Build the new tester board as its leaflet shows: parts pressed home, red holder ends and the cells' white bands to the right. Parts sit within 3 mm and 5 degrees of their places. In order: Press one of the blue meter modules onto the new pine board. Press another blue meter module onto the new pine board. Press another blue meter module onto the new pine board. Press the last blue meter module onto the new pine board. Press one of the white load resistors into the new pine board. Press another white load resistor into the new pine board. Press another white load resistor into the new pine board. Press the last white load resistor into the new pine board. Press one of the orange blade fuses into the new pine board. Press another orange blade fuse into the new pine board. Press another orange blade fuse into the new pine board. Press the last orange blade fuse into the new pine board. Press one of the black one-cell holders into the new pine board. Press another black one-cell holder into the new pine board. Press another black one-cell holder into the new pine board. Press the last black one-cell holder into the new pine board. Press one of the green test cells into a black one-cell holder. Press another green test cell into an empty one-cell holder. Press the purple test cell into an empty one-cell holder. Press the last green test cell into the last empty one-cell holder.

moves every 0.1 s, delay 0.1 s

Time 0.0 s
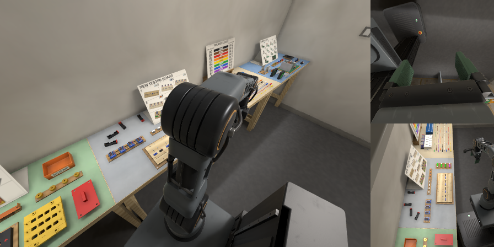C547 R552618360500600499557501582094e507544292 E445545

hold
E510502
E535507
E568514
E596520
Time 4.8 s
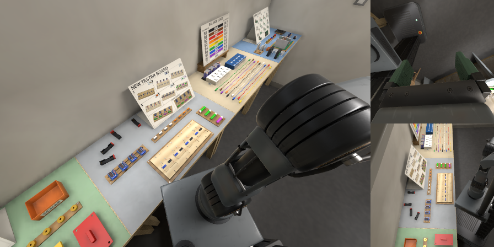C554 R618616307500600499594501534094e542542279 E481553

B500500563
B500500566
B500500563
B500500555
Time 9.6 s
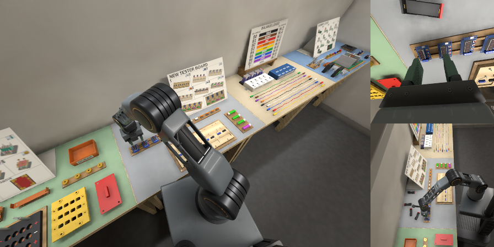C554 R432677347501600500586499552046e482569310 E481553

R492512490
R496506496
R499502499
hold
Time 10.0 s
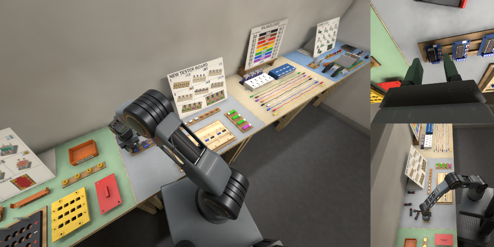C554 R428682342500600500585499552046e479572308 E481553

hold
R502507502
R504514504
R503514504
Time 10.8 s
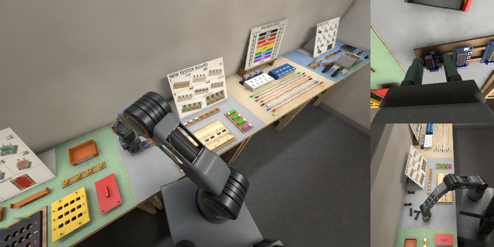C554 R429689343500600500585500553046e477576310 E481553

R500503500
hold
hold
R500501500500499500460
R500501500500499500460
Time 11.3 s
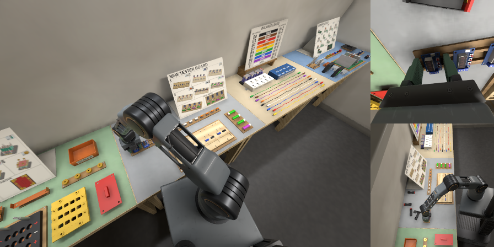C554 R429690343500600500585500553046e476577311 E481553

R500501500500500501460
R501501500500500501460
R500501500500500500463
hold
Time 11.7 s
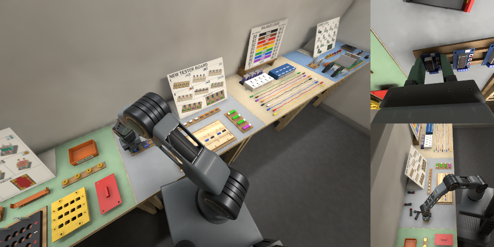C554 R429690343500600500585500553036e477576311 E481553

R500499500
R500491500
R502482500
R513476500
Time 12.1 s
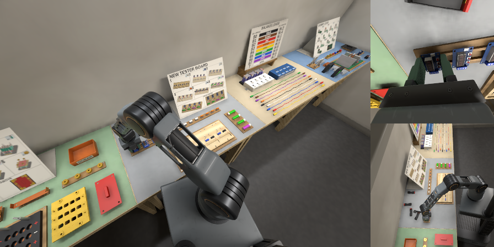C554 R429687343500600500585500553036e477576310 E481553

R527477501
R541486503
R550495503
R554499503
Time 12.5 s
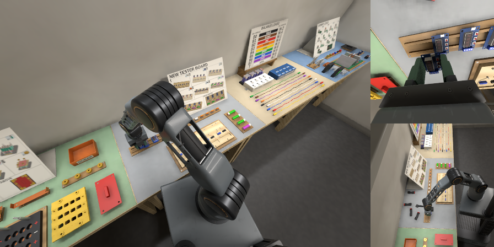C554 R442680344500600500585500553036e485566309 E481553

R555500503
R555500503
R555500503
R555500503
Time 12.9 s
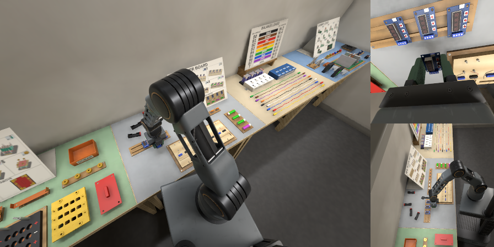C554 R466679345499600500585500553036e497559310 E481553

R554501503
R546503503
R537506502
R524509502
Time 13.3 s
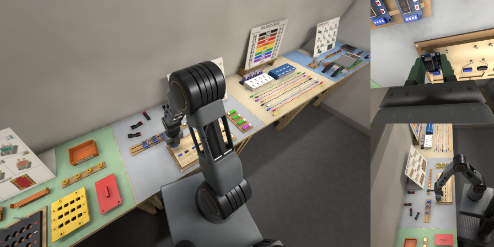C554 R487680346499600500585501553036e507555312 E481553

R513511501
R505507501
R501502500
hold
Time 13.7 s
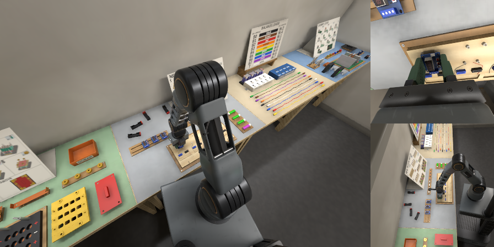C554 R492683346500600500585500553036e509556315 E481553

hold
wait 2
R499500499
R499501497
R499502497
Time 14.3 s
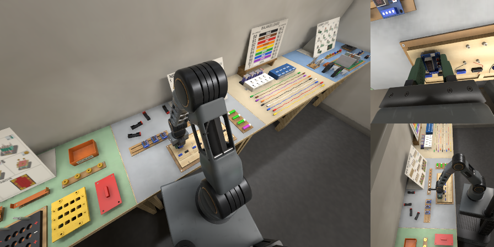C554 R492683346500600500585500553036e509556315 E481553

R500502499
R500503500499500500500
R500504500
R500505500
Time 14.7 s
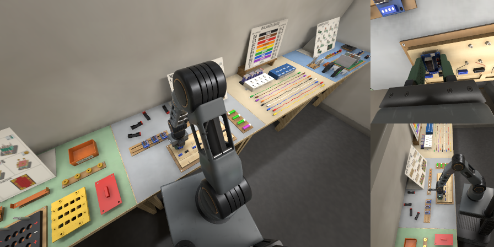C554 R492684346500600499585500553036e509557316 E481553

R500505501
R500505501
R500507500
R500508500
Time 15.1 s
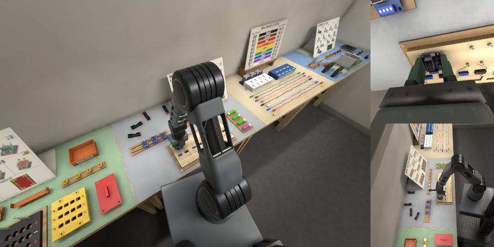C554 R492686346500600499585500553036e508557317 E481553

R500506500
R500504500
R500502500
R500501500
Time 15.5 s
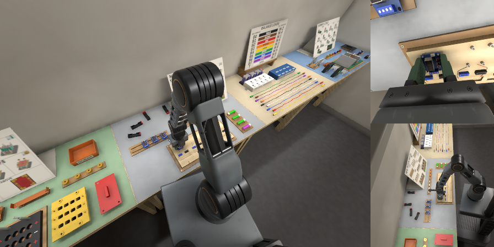C554 R492686346500600499585500553036e508558317 E481553

hold
hold
R500501500500500500511
hold
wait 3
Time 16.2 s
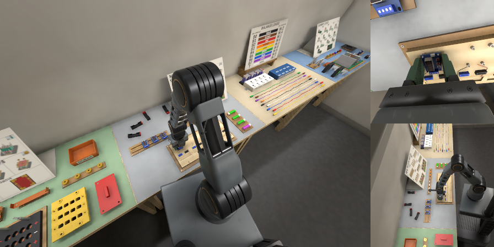C554 R492686346500600499585500553045e508558317 E481553

hold
R500495500
R499486500
R490481501
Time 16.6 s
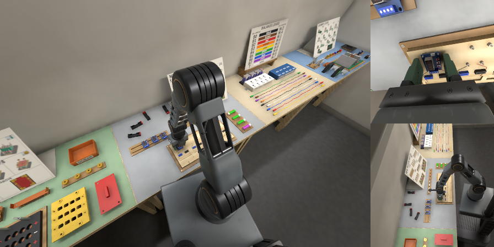C554 R492684346500600499585500553047e508557316 E481553

R475484503
R461490504
R454496505500501500500
R451499505
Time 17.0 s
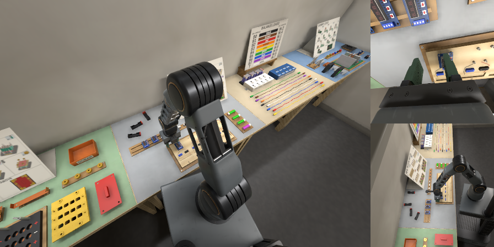C554 R480679347500600500585500553047e506555311 E481553

R449500505
R449500505
R449500505
R454503505500501501500
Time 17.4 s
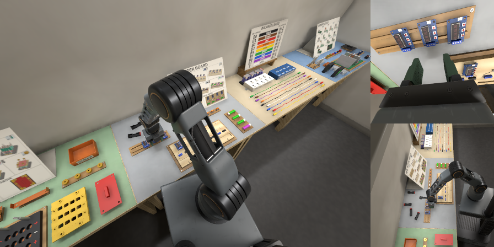C554 R458679349501600500585500552047e495560312 E481553

R461509505
R473513503
R486514502
R495511501
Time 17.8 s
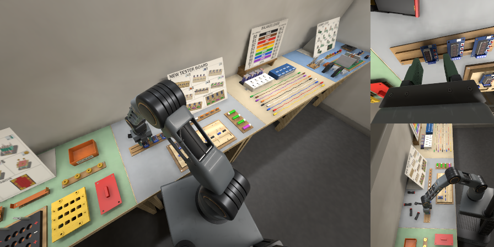C554 R443683350500600500586500552047e486568313 E481553

hold
hold
hold
R501505500500499500500
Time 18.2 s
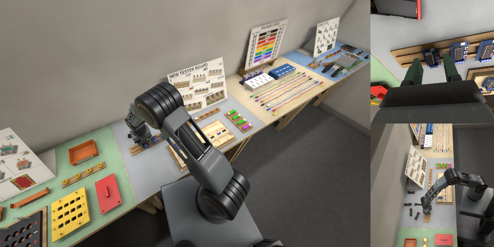C554 R442685351500600500586500552047e485570314 E481553

R500510499
R500511499500499500500
R500509500
R500506500
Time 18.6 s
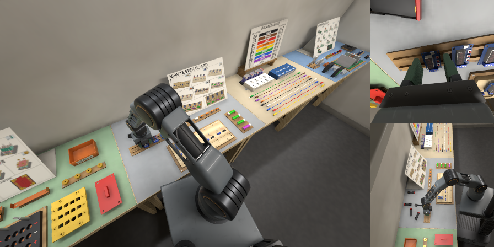C554 R442688350500600500585500553047e484572315 E481553

R500503500
hold
R500501500500500500460
R500501500500500500460
R500501500500500500460
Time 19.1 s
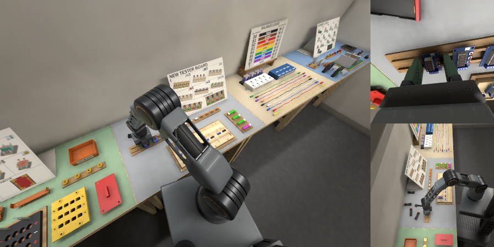C554 R442690350500600500585500553047e483573316 E481553

hold
R500500500500500501460
hold
R500499499500500500500
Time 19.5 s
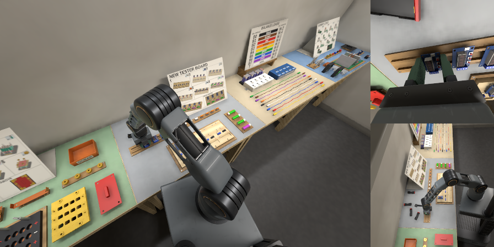C554 R442690350500600500585500553036e483573316 E481553

R500491499
R502482500
R513476502
R526477503
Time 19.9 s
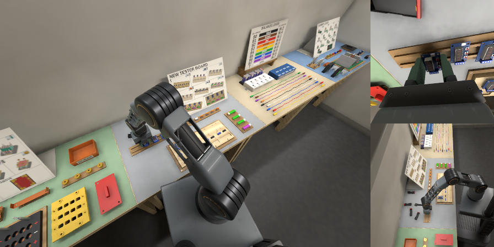C554 R443685350500600500585500553036e485571314 E481553

R538486504
R546495505
R549499505
R549500505
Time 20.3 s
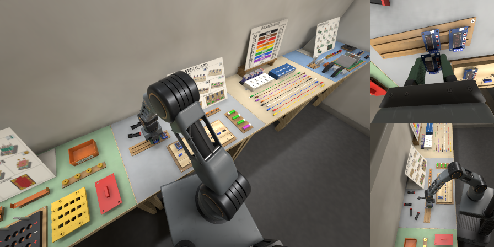C554 R460679352499600500585500553036e494562313 E481553

R549500505
R549500505
R550500505
R550500506
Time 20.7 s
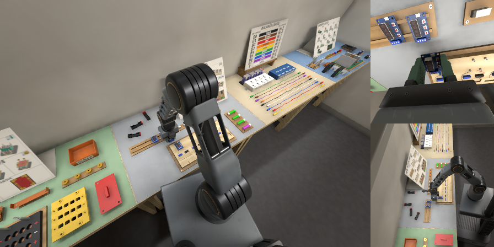C554 R482679354499600500585501553036e505558315 E481553

R549501505
R548501505
R543503505
R536505504
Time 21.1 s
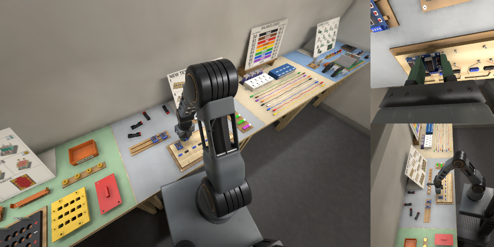C554 R503679357499600500585501553036e515555317 E481553

R524508503
R513510501
R505507501
hold
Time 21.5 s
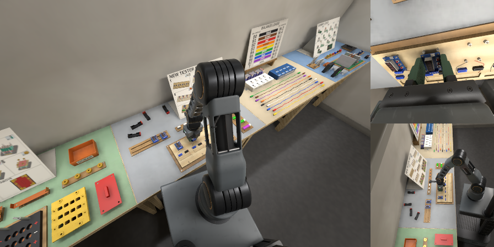C554 R511683357500600499585501553036e520557320 E481553

hold
R500500500
hold
R500502500
R499504500
R499505500
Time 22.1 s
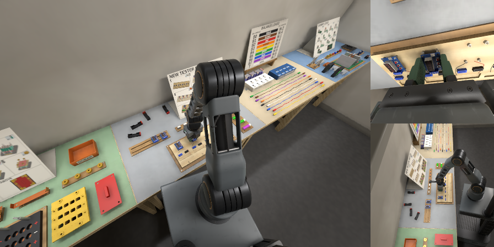C554 R512683358500600500585500553036e520557321 E481553

R500504500
R500504500
R500505500
R500506500
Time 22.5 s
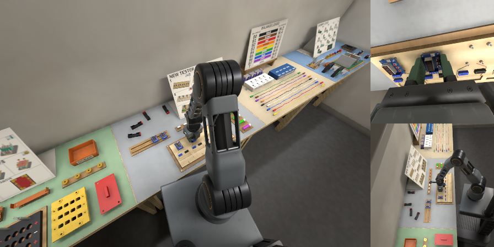C554 R511685358500600500585500553036e520558322 E481553

R500508500
hold
hold
R500504500
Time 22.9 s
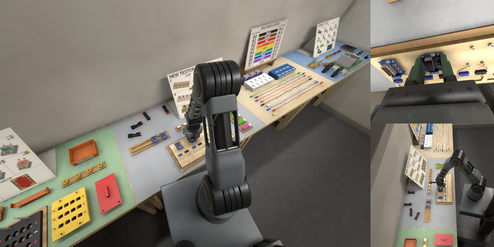C554 R511686358500600500585500553036e520559323 E481553

R500502500
R500501500
hold
hold
R500501500500500500511
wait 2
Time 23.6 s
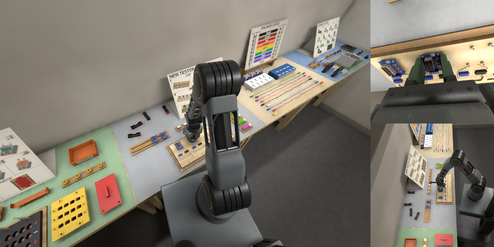C554 R511686358500600500585500553036e520559323 E481553

hold
hold
hold
R500495500
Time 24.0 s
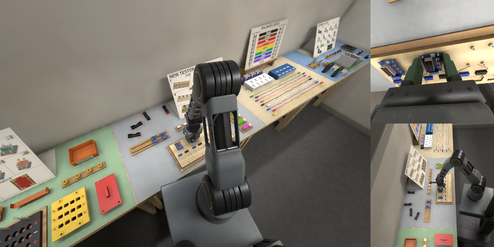C554 R511686358500600500585500553047e520559323 E481553

R499486500
R490482500
R475484501
R462490501
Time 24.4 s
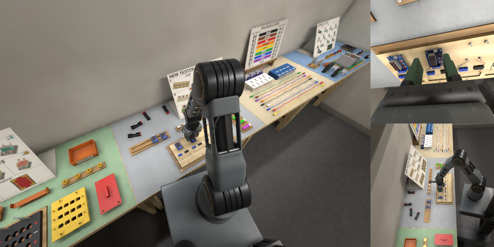C554 R508680358500600500585500553047e519556319 E481553

R456496501
R455499501
R454500502
R454500501
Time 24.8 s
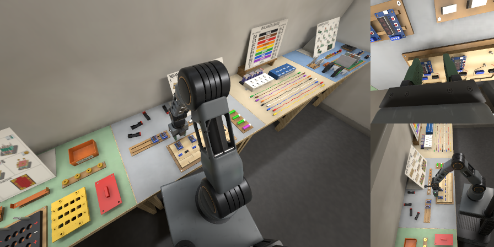C554 R490679358500600500585500553047e511557317 E481553

R454500501
R454500501
R454501501
R457503501
